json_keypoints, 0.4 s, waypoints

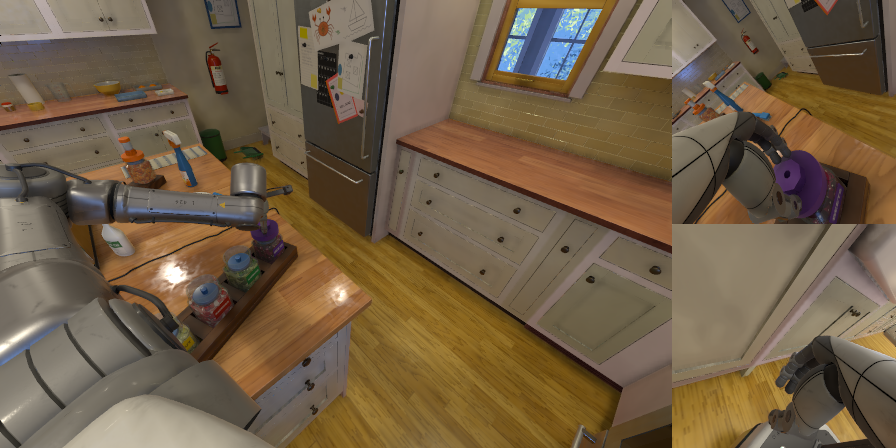R -19 -318 472, 0 0 -100, -93 -37 0, 30, tips 15 28 134, 25 74 135, 6 74 135, -11 74 131. L 494 583 1090, 0 0 -100, -52 -86 0, 50, tips 13 -17 134, 26 -84 136, 6 -84 135, -11 -44 71. Base. Head 35 40. Camera 123 51 1599, 63 44 -65, 57 -82 0
{"right": {"points": [-19.3, -318.4, 592.3, 4.0, -308.7, 472.4, -42.2, -327.3, 472.2], "thumb": [14.8, 27.8, 134.1], "index": [24.5, 73.6, 135.0], "middle": [6.4, 74.1, 135.2], "ring": [-11.2, 74.0, 131.3]}, "left": {"points": [493.5, 582.6, 1209.9, 475.5, 552.7, 1089.8, 511.9, 612.8, 1090.0], "thumb": [13.1, -17.4, 133.9], "index": [25.9, -83.7, 135.5], "middle": [6.4, -83.9, 135.1], "ring": [-10.7, -43.7, 71.4]}, "base": [0.0, 0.0, 0.000], "head": [0.612, 0.699]}

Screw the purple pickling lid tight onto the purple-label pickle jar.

{"right": {"points": [-19.9, -318.4, 592.2, 3.6, -308.6, 472.3, -42.5, -327.2, 472.1], "thumb": [14.6, 27.6, 134.1], "index": [24.7, 73.6, 134.6]}, "left": {"points": [492.6, 582.3, 1208.1, 474.4, 552.4, 1088.1, 510.5, 612.6, 1088.1], "thumb": [13.2, -16.9, 133.9], "index": [25.8, -83.5, 135.5], "ring": [-10.7, -43.7, 71.5]}, "base": [0.1, 0.0, -0.001]}
